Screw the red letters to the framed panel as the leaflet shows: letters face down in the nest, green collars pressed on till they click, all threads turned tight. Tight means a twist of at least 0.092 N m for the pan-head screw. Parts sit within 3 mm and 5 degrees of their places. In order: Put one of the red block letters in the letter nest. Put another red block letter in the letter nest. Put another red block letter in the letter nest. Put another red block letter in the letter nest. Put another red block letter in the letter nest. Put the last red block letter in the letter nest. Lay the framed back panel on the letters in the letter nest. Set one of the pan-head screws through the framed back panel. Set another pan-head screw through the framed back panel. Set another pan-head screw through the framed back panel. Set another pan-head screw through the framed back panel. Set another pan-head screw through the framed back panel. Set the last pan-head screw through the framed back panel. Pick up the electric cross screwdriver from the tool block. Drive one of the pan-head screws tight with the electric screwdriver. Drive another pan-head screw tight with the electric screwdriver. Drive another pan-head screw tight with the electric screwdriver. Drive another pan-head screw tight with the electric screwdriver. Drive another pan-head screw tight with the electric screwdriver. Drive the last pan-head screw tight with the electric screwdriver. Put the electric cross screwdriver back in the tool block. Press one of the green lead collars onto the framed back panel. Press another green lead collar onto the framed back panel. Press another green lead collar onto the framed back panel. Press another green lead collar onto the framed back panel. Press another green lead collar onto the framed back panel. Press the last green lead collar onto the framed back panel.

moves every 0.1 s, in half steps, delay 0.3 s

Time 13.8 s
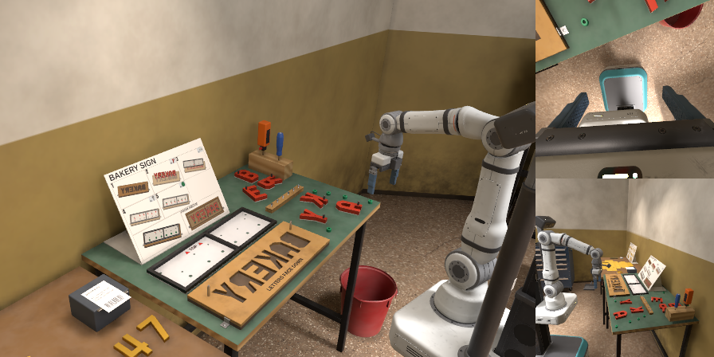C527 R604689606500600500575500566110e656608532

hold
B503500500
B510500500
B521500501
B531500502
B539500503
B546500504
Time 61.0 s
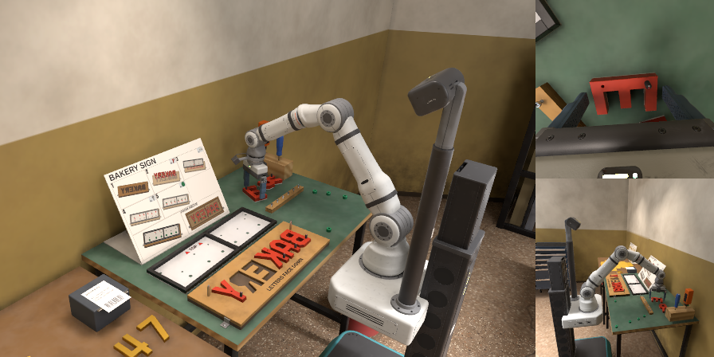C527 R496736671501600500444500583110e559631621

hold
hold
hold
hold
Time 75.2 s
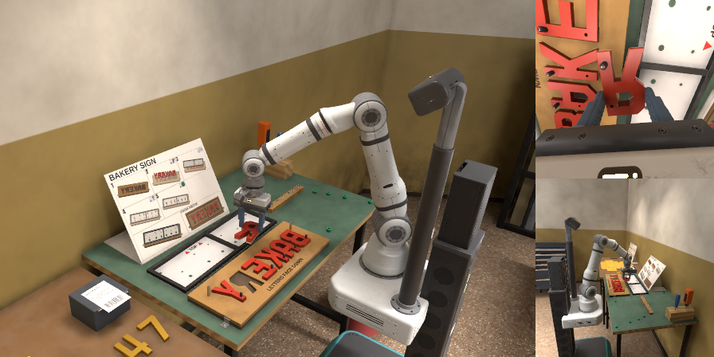C527 R495718574501600501403501526057e576614579

R491496424500434500500
R490496422500434500500
R490496422498434500500
R490494422498434500500
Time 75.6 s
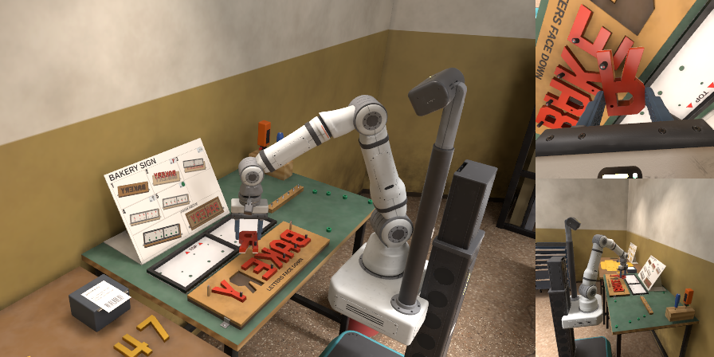C527 R494717557501600500403501474057e574614574

R491496424498436500500
R491498426500436500500
R493504432500442500500
R495528450500458500500
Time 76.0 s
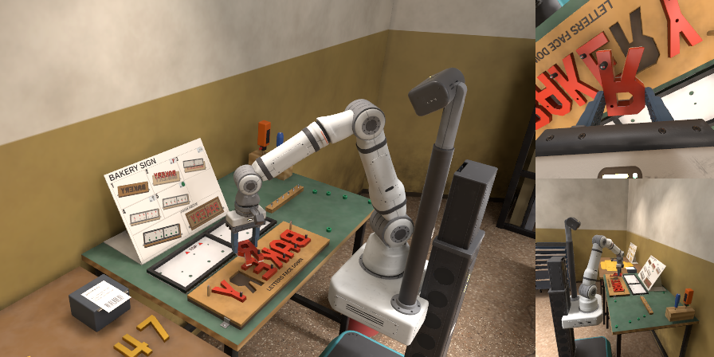C527 R492717543501600500421501438057e571616569

R498552472498476500500
R500560490
R500548498
R500526500
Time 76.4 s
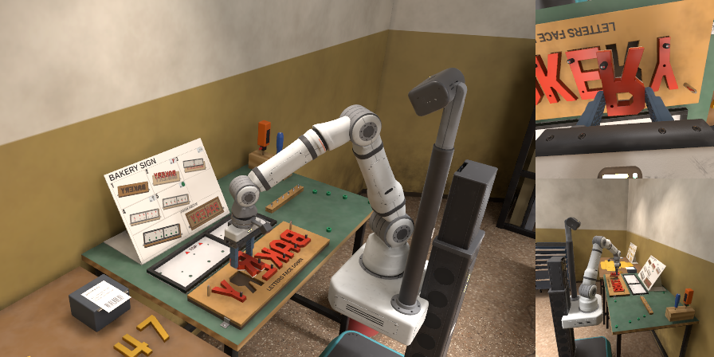C527 R491722533501600500444501417057e567619564

hold
hold
hold
hold
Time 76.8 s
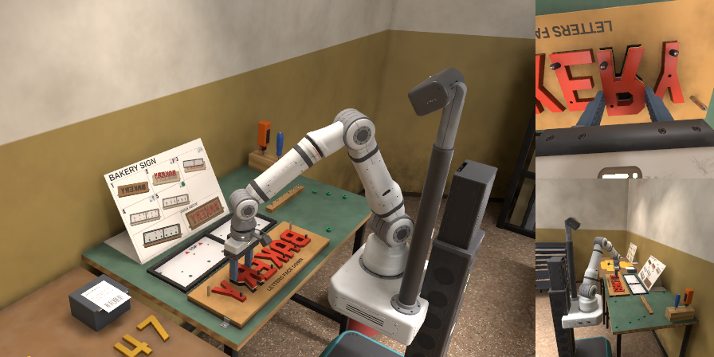C527 R491728532500600500445500417057e564621563

R500502500
R500506500
R502510500
R502510502
R502508502
R500508500
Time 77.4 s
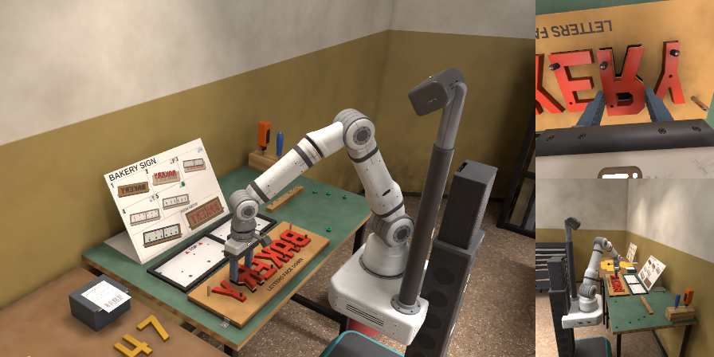C527 R491730532500600500444500417057e564621562

R500510500
R500510500
R500510500
R500510500
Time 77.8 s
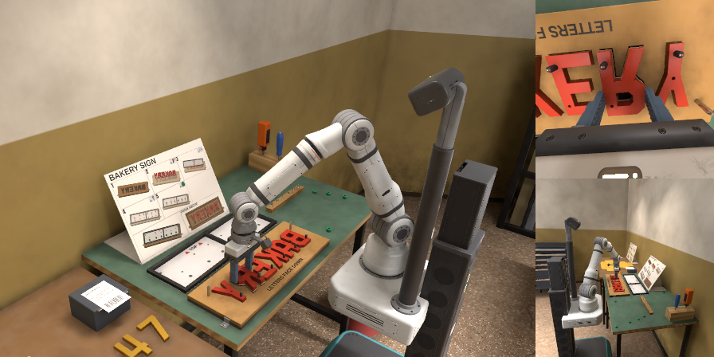C527 R491732532500600500445500417057e563621562

R500508500
hold
R500502500500498500500
hold
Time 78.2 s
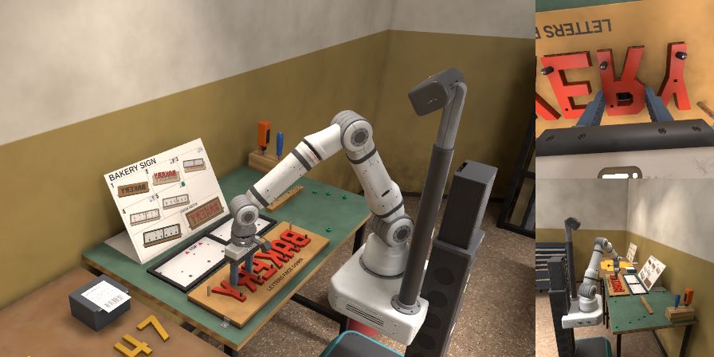C527 R491733532500600500444500417057e562622562

R500502500500500500511
hold
hold
R500502500
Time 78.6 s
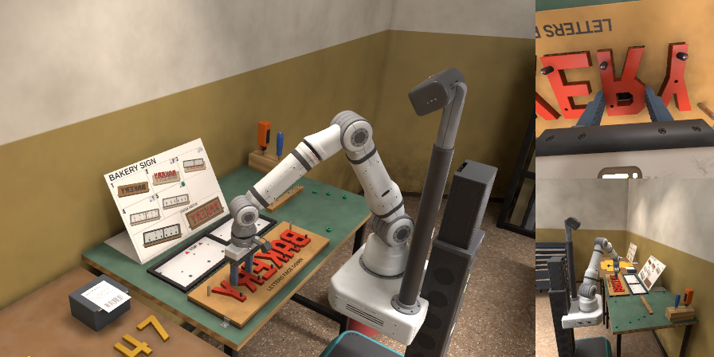C527 R491733532500600500445501417057e562622562

hold
hold
hold
hold
R500476502
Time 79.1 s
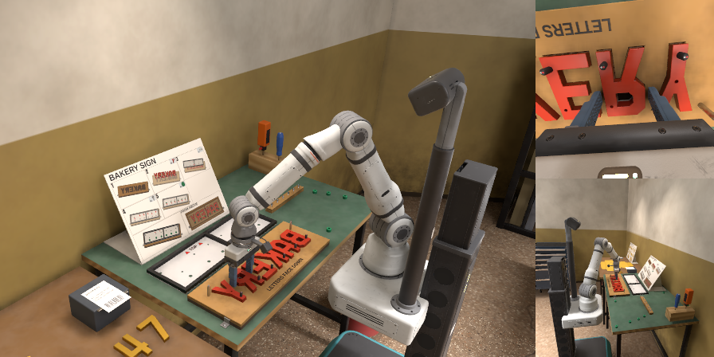C527 R491734532500600500445500417068e562622562

R499454504500504500462
R495440513500522500500
R491448523500540500500
R489470531500554500500
R488490536500560500500
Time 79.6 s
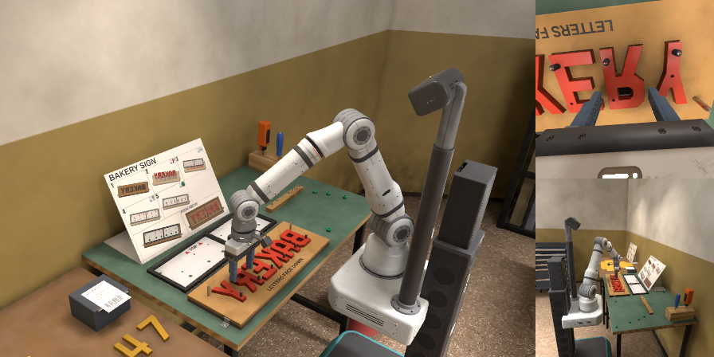C527 R491725534500600500437500422058e565620563

R486504536500564500500
R486506536500564500500
R488506538500564500500
R486506538500564500500
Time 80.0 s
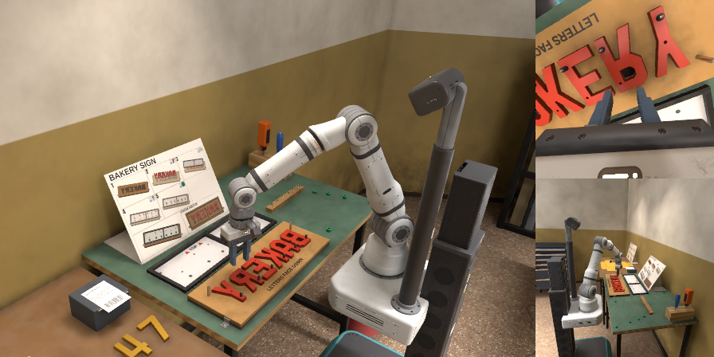C527 R488723540500600500414500450030e566619566

R486506538500564500500
R486506538500564500500
R486506538500564500500
R486506538500564500500
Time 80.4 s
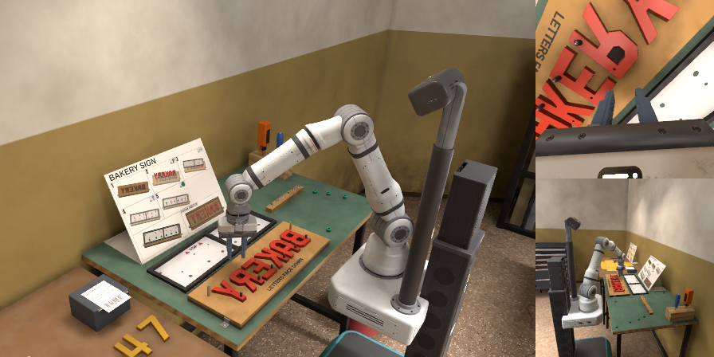C527 R485724548500600500400500492030e564620569

R486504536500564500500
R486504536500564500500
R486506538500564500500
R488506538500564500500
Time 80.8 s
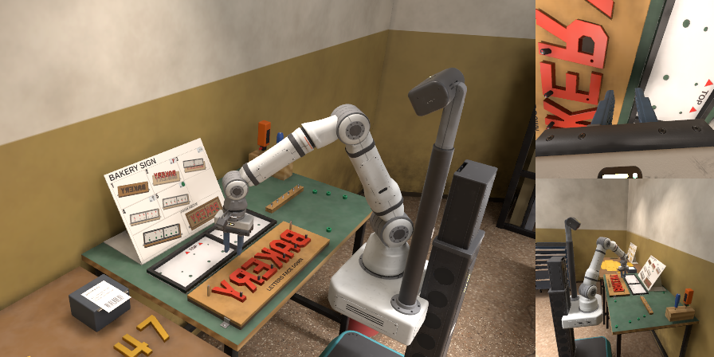C527 R483725555500600500407500537030e562620572

R488506538500564500500
R486506538500564500500
R486506538500564500500
R486504538500564500500
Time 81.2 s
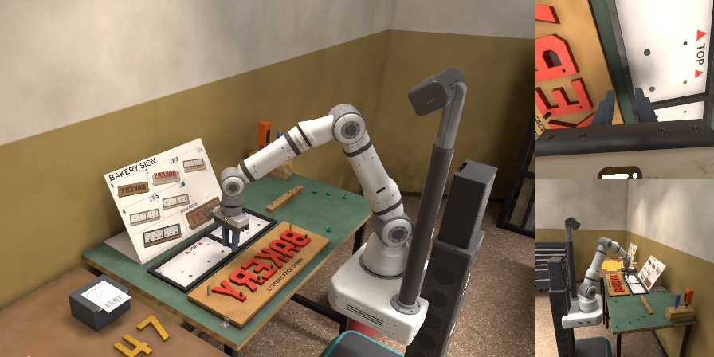C527 R480726563500600499432501574030e560621574

R486504536500564500500
R486506538500564500500
R488506538500564500500
R488504538500564500500
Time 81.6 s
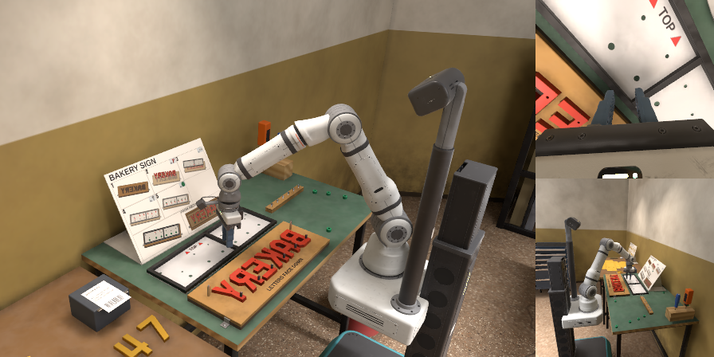C527 R477728570500600499471501596030e558622577

R486504536500564500500
R486506536500562500500
R487506534500558500500
R489504531500552500500
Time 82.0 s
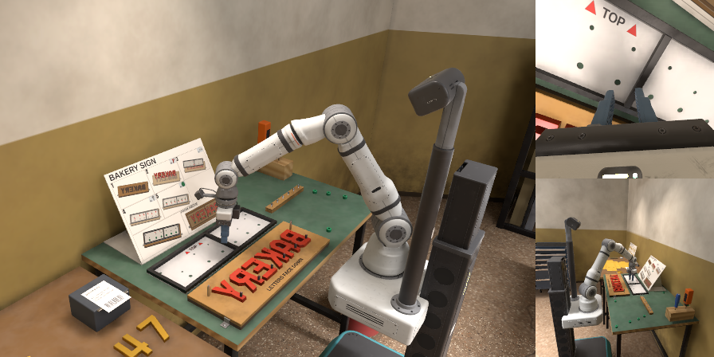C527 R474729579500600499521501598030e555624580

R491502523500538500500
R495502515500526500500
hold
R501500504500504500500
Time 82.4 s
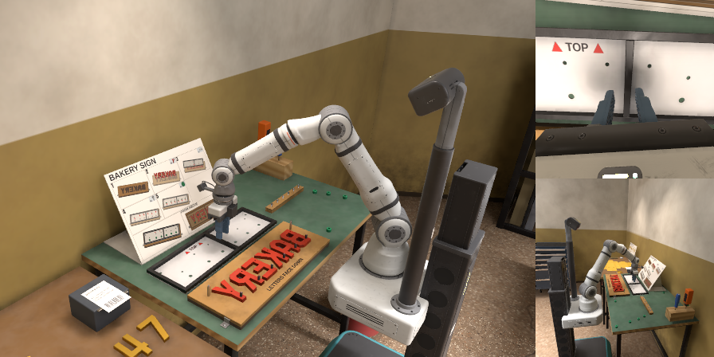C527 R472730584500600499549501587030e553625583

R500500500
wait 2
R500518498502500500500
R500536498
R500544498
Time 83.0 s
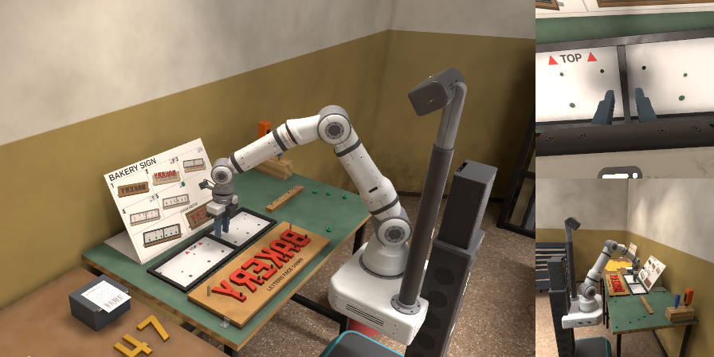C527 R471730585500600499554501584030e553626583

R500536500
R502520500
hold
R500500500
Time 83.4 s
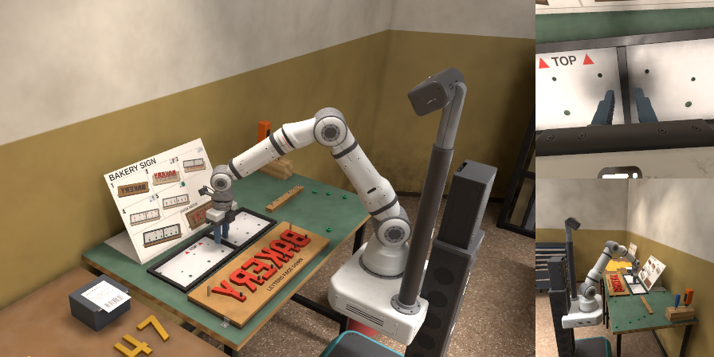C527 R471738585500600500554500584030e550628583

R500498500500500500470
hold
hold
hold
hold
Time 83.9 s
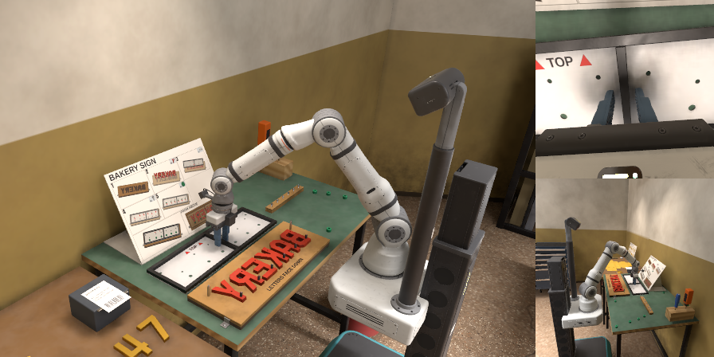C527 R471738585500600500554500584030e549628583

R500500500
hold
hold
R500480500
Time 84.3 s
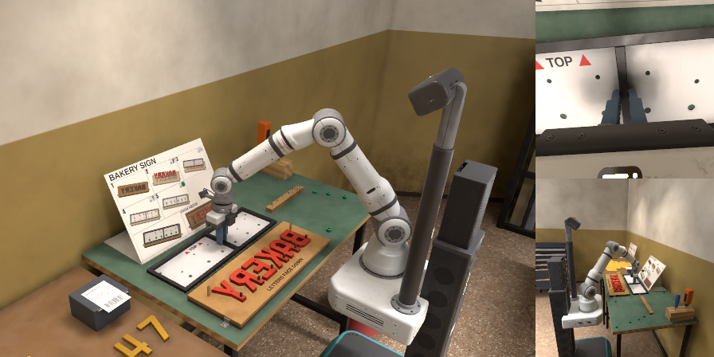C527 R471738585500600500554500584012e549628583

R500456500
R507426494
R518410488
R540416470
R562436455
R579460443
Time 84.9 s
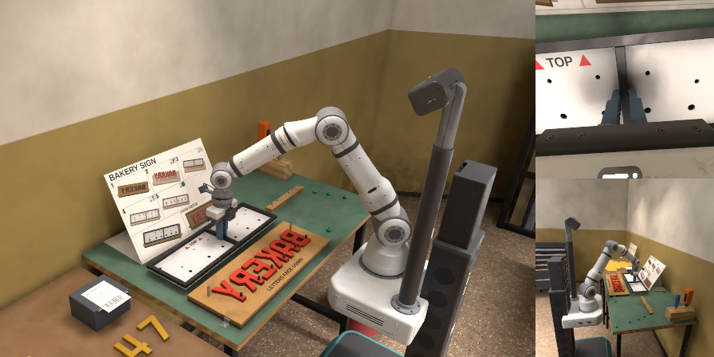C527 R473727584501600500554499584012e555624582

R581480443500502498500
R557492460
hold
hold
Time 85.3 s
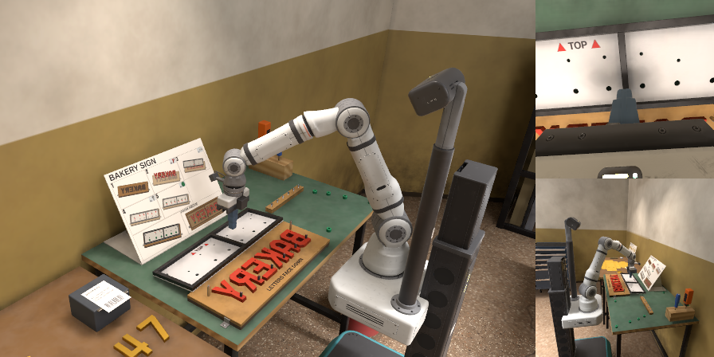C527 R485717575500600500554500584000e570616579

R484506512497500497530
R470508521494500493500
R452516533493498489500
R443522540491498488500
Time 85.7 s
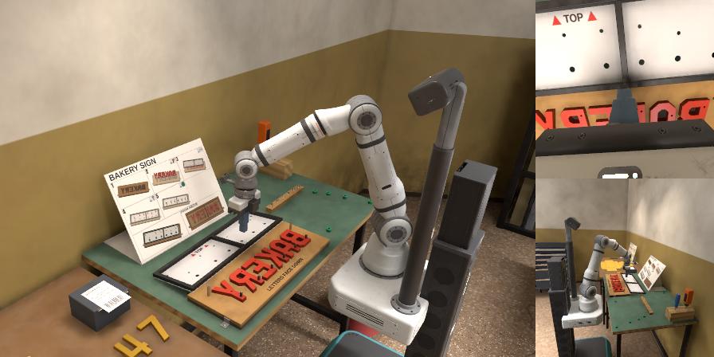C527 R490717572501600500555500584000e571615578

R447530537491498488500
R456536533493498489500
R475538516
R493534506
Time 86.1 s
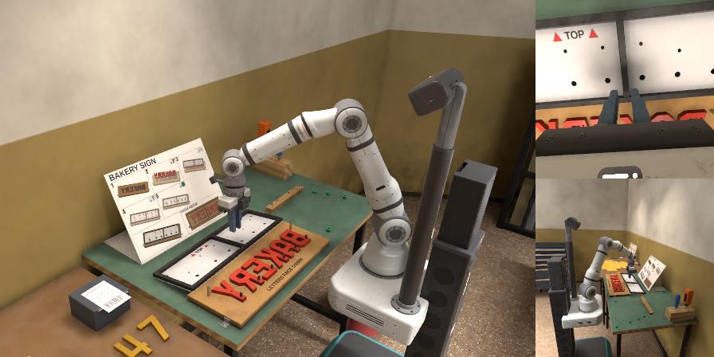C527 R480720578508600495554500584027e558622582

R502522500
hold
hold
hold
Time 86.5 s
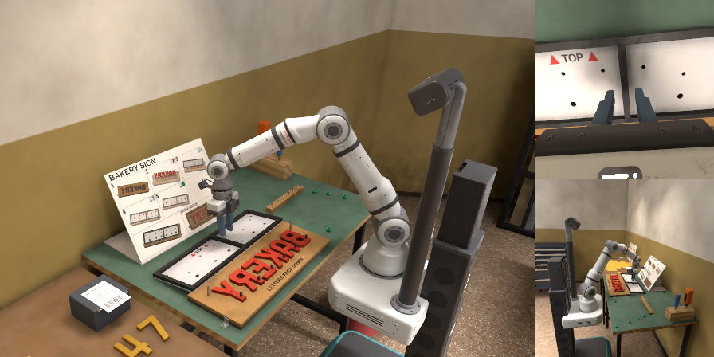C527 R476727581512599493553500585030e552626583

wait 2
R503518497498502500500
R505534497
R505542497
R503532497500500502500
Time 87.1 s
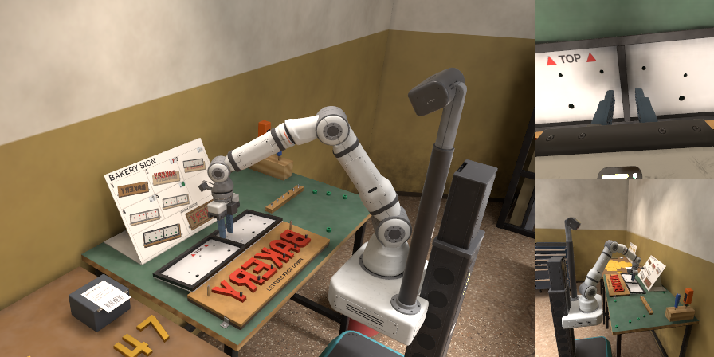C527 R476729581511599493554500584030e552626583

R503520497
hold
hold
R500500500500500500470
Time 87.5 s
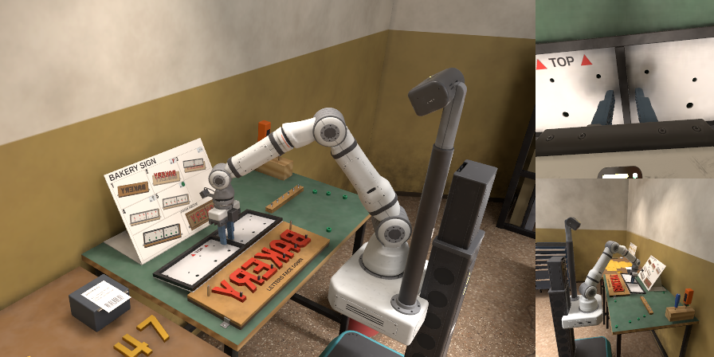C527 R477735581511599492554501584030e550628583

hold
hold
hold
hold
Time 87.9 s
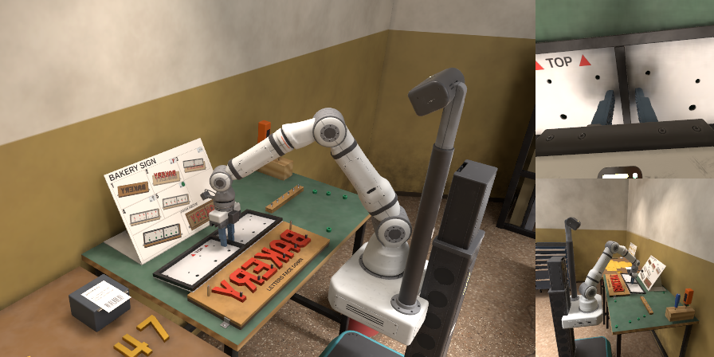C527 R477736581511599492554501584021e550628583

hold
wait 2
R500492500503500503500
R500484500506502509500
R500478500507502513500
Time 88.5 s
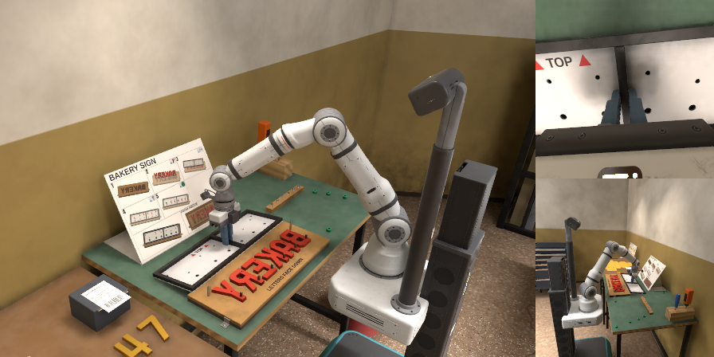C527 R477736581511599492554501584012e550628583

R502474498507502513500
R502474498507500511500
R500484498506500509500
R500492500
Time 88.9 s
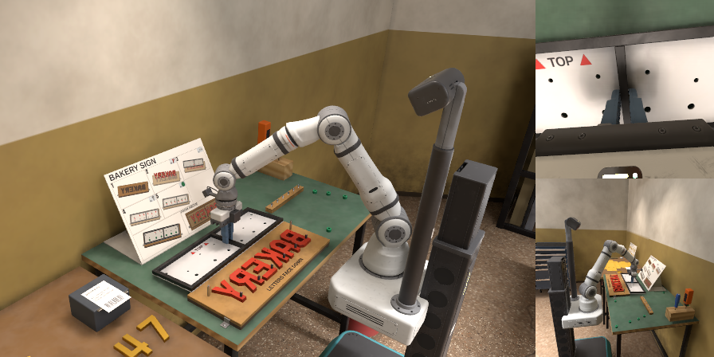C527 R477732581503600497555501583013e554625582

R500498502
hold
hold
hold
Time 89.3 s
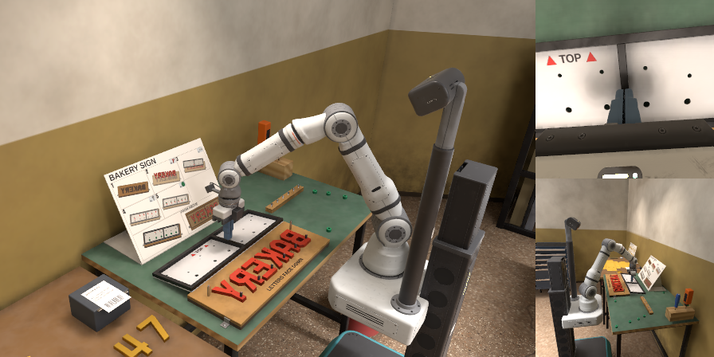C527 R477730581500600499555501583000e557623581

R500500500500500498526
R500500500497500497500
R498500500497500495500
R498500502497500495500
R498502500497500495500
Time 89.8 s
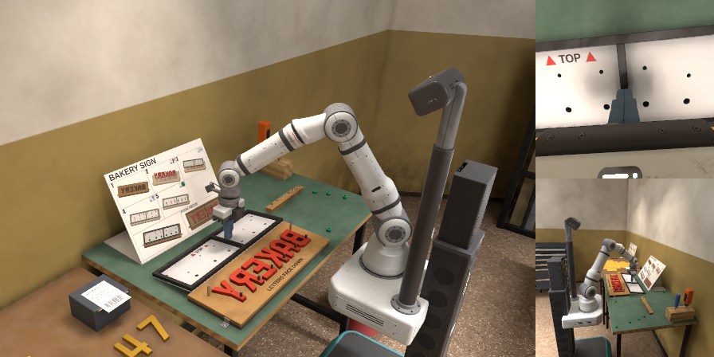C527 R477730581501600498555501583013e557623581

R500502500497500495500
R500502500496500493500
R498500502496498493500
R498500502497498495500
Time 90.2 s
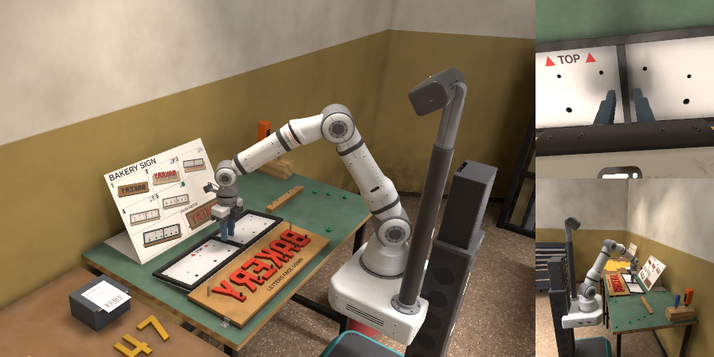C527 R477730581505600496555500583026e555624582

R498500500497500495500
R500504500497500495500
R500506500497500497500
R500510500498500498500
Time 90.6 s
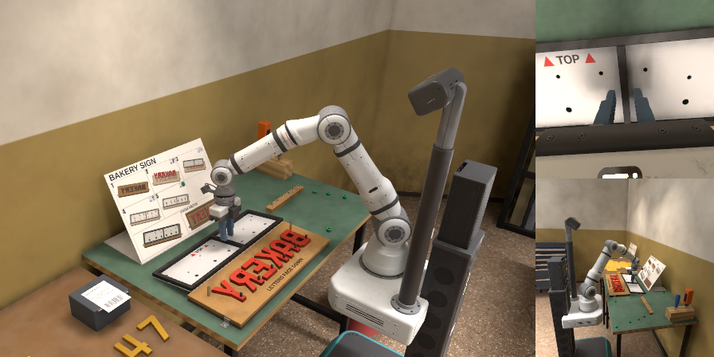C527 R477730581509599494555500584026e552626583

R502514500
R502522500
R504524499
R503516497
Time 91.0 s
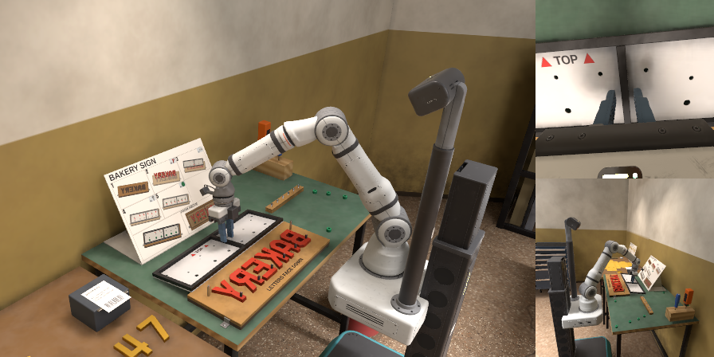C527 R477733581511599492555500584026e551627583

hold
hold
R500500500500500500474
hold
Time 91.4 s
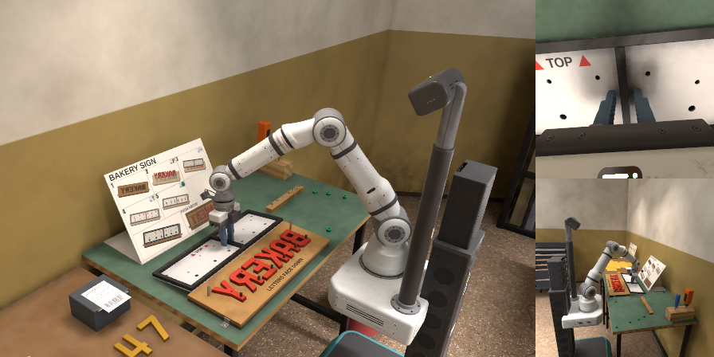C527 R477736581511599492555500584026e550628583

hold
hold
hold
hold
hold
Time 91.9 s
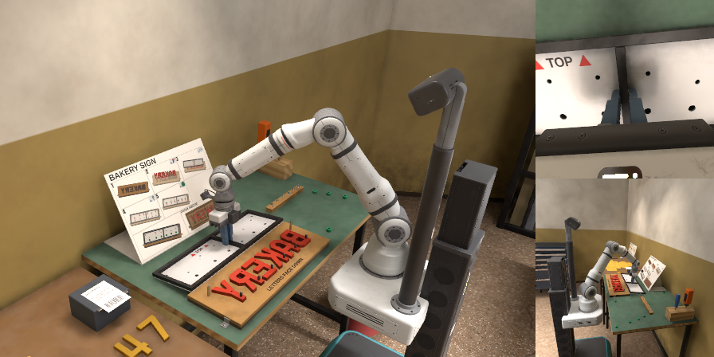C527 R477736581511599492555500584012e550628583

hold
R500498500
R500494500
R500492500
R500490500
R500490500
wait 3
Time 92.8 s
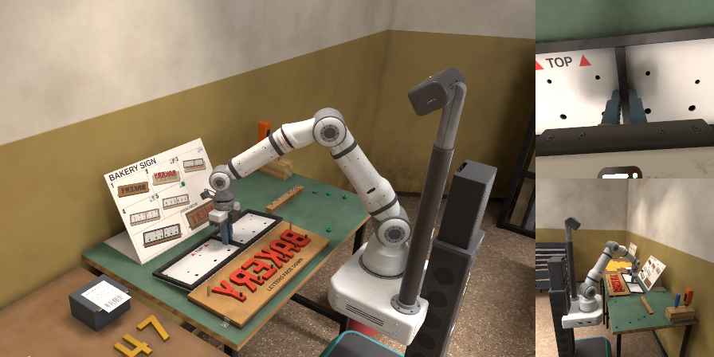C527 R477735581511599493555500584012e550628583

hold
R500492500
R500484500501500504500
R500476500503500505500
R502468500504500507500
R502466500504500507500
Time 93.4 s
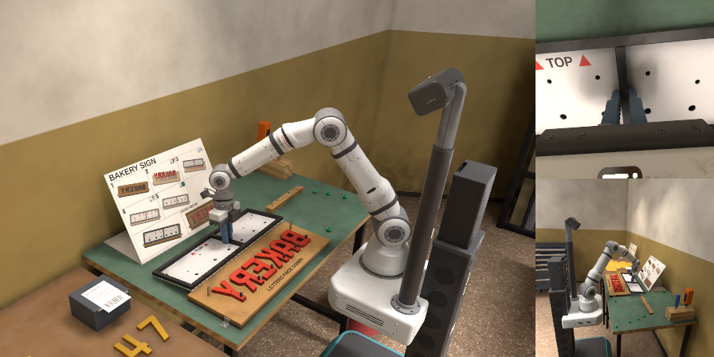C527 R477734581511599493555500584012e551627583

R502466500504500507500
R500468498504500507500
R502468498504500507500
R507468494504500507500
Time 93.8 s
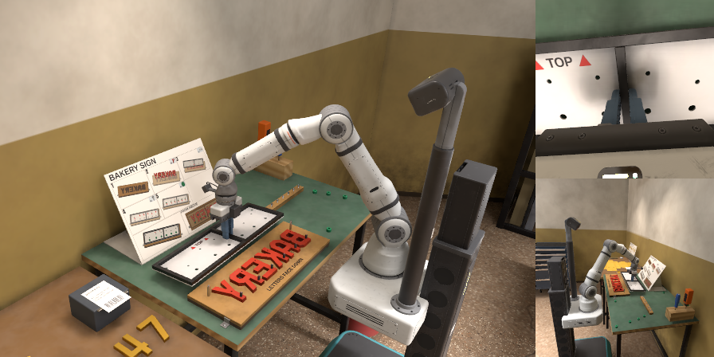C527 R477728581506600496555500584012e555624582

R514468491504500507500
R525478482
R535486476500500502500
R540494470
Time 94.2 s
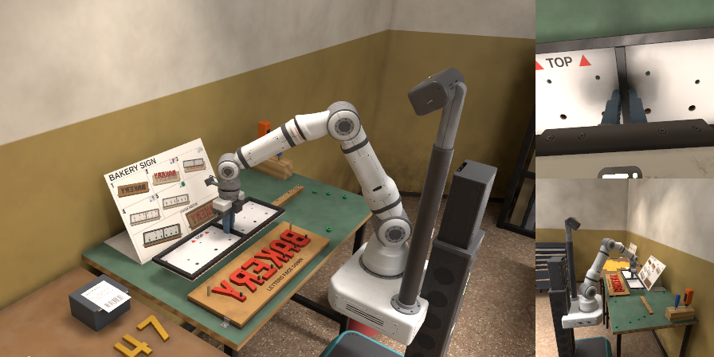C527 R478722580501600499555500584012e561621581

R542496470
R544496469
R544496469
R542496470
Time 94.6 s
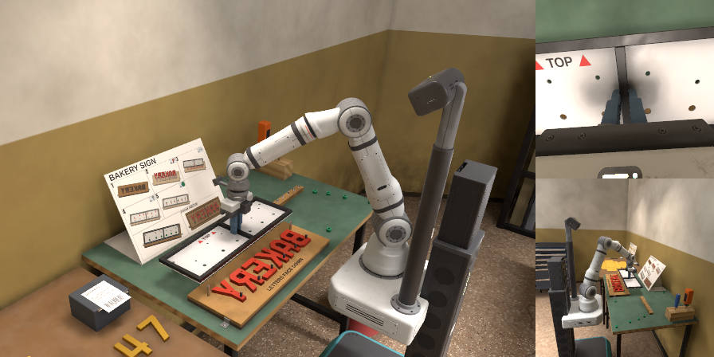C527 R486721575500600500555500584012e568617579

R542498470
R544498469500500500500
R544496469
R542496470
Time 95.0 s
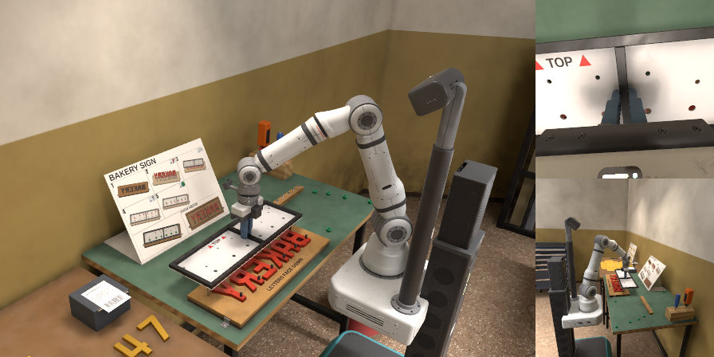C527 R494721569500600500555500584012e574614577

R542496470
R542498470
R542498470
R539498473
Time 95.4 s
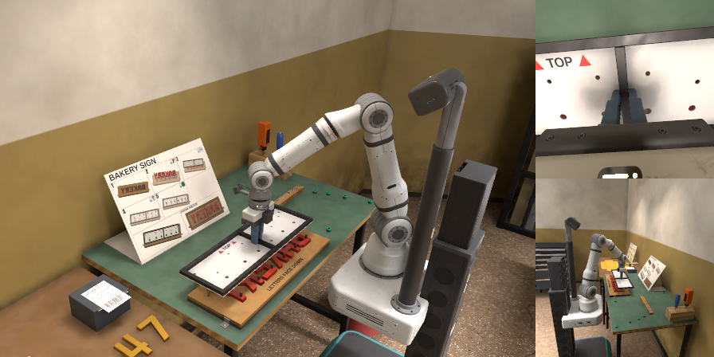C527 R504721562500600500555500584012e581612576

R534496476
R521496485
hold
hold
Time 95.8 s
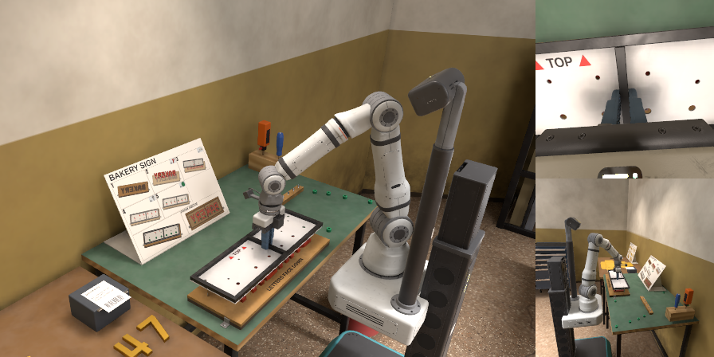C527 R511721557500600500555500584012e587611575

hold
R500498500
R500502500
R500506500
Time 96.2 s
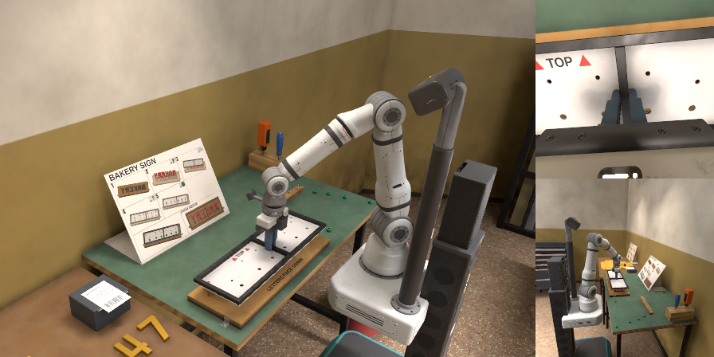C527 R512721556500600500555500584012e587610575

R500508500500500502500
R500508500
R500508500
R500506500
R500506500
